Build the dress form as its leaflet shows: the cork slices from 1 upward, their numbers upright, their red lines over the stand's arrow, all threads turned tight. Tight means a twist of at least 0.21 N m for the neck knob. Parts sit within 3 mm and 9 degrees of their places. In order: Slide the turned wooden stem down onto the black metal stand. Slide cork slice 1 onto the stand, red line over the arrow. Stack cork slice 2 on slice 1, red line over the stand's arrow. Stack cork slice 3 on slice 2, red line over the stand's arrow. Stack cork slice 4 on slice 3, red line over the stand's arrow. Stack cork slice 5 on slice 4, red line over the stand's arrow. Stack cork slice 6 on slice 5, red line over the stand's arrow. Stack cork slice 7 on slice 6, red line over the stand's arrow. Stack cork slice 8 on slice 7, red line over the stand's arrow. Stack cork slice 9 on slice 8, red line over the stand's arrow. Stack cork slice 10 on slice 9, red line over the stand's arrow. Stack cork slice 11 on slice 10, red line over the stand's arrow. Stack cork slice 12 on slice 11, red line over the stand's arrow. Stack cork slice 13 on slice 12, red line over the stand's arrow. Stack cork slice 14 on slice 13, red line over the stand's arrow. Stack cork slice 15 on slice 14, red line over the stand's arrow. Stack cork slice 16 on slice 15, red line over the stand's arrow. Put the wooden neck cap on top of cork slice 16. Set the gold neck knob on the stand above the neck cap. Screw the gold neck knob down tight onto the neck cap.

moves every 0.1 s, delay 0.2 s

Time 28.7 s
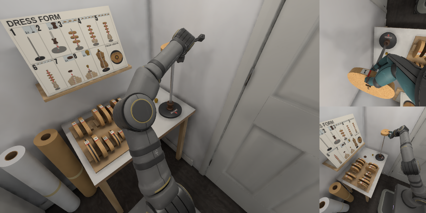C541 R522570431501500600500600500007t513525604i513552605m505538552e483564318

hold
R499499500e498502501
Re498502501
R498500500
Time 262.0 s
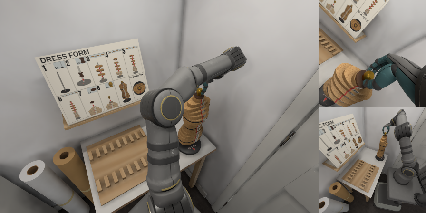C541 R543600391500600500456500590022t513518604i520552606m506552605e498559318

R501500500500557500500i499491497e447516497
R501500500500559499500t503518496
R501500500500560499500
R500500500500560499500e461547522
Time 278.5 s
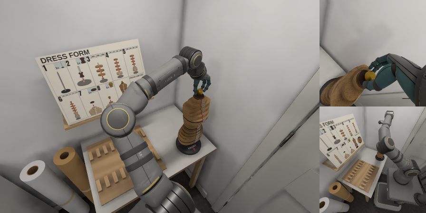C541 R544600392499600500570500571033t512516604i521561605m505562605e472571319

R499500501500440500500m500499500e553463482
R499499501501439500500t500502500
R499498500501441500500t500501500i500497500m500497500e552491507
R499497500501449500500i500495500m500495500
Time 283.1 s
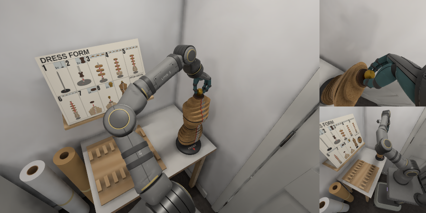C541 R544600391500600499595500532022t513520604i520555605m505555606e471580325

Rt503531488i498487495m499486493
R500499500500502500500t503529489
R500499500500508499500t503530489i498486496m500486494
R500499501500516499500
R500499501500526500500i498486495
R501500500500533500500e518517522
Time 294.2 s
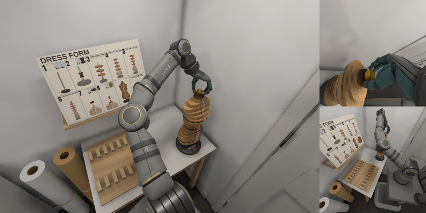C541 R544600391500600499598500480036t511514604i520563605m504563606e479587334

R500495500t501496500i500505500m500506499
R500491500t501496500i500505500m500505500
R499485498
R497481494e503494498
R493480487e496494495
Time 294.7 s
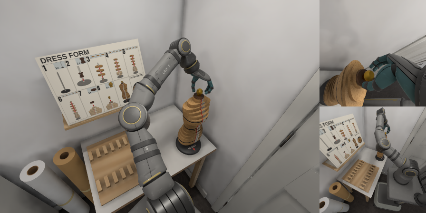C541 R544598390500600499598499480045t512511604i520568605m505568605e480585333

R489482480e487495491
R485484472e478495485
R483486467e473497482
R482489465e473498481
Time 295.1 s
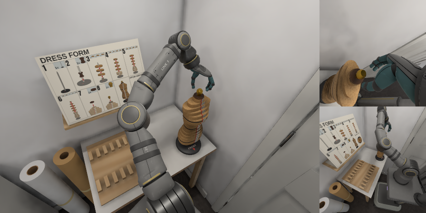C541 R542592385500600500598500480045t512510604i520568605m505568605e476583330

R483490467e476499482
R487492474
R491494483
R495497492
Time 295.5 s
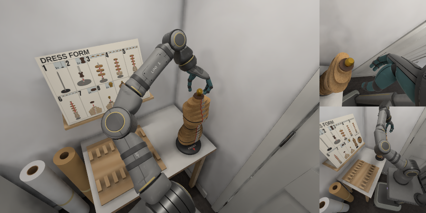C541 R535587373500600500598500481045t512510604i520568605m505568605e467583323

R498499497
hold
hold
hold
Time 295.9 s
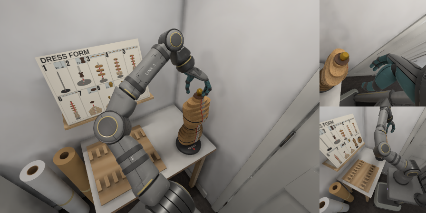C541 R534586370500600500598500481045t512510604i520568605m505568605e465583322

hold
hold
hold
hold
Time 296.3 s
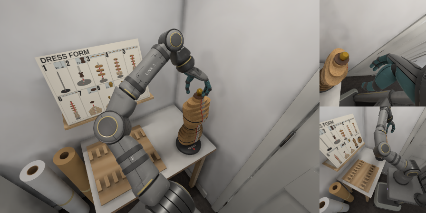C541 R534586370500600499598500480045t512510604i520568605m505568605e465583322

hold
hold
hold
hold
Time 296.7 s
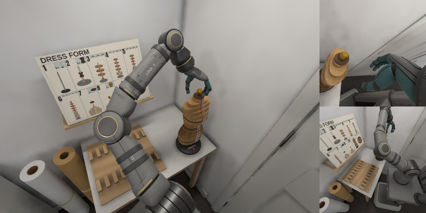C541 R534586370500600499598500480045t512510604i520568605m505568605e465583322

done
